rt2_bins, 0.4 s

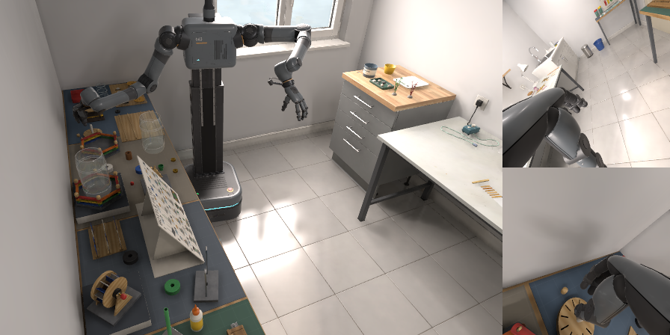R 175 -726 105, -5 -3 -100, -78 -63 5, 27, tips 17 25 124, 26 69 125, 6 69 125, -13 40 67. L 544 339 271, 0 1 -100, -87 -50 0, 96, tips 17 13 122, 29 -106 123, 6 -107 125, -18 -107 121. Base. Camera 2043 -312 1143, -76 23 -61, 25 97 6

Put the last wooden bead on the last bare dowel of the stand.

0 116 103 100 128 127 107 181 128 128 128 128 128 128 128 128 128 128 128 128 128 128 128 128 128 128 0 128 128 128 128 128 128 128 128 128 128 128 128 128 128 128
